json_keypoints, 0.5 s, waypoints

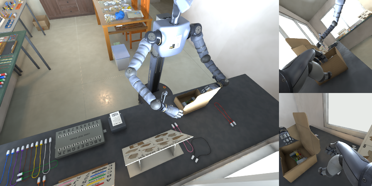R 595 -215 145, -20 63 -75, 87 47 16, 59, tips 15 10 124, 21 84 125, 4 84 125, -13 85 122, -27 86 109. L 507 158 70, 2 -68 -73, 1 73 -68, 39, tips 15 -20 125, 21 -73 125, 4 -76 126, -12 -75 122, -28 -77 109. Base. Camera 929 -693 1012, -55 25 -80, 39 92 2
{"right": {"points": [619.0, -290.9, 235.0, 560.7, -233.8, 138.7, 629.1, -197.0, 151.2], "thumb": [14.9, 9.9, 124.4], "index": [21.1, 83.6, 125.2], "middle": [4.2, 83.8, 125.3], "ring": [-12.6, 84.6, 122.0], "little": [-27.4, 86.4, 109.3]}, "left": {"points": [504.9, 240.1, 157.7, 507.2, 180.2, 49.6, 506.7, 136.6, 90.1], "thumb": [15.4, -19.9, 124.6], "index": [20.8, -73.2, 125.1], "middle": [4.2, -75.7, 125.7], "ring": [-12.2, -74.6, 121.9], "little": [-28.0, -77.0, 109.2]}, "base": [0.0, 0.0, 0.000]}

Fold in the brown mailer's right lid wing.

{"right": {"points": [677.2, -283.9, 232.0, 621.0, -203.6, 152.3, 698.0, -187.8, 152.8], "thumb": [15.0, 10.2, 124.3], "index": [21.0, 83.7, 125.1], "middle": [4.2, 83.2, 125.2], "ring": [-12.6, 84.3, 122.0]}, "left": {"points": [507.5, 235.4, 139.9, 507.4, 175.5, 33.6, 508.1, 141.3, 62.1], "thumb": [15.5, -19.9, 124.6], "index": [20.0, -62.1, 122.5], "middle": [4.1, -53.2, 120.2], "little": [-27.9, -77.1, 109.2]}, "base": [-0.2, 0.0, 0.000]}
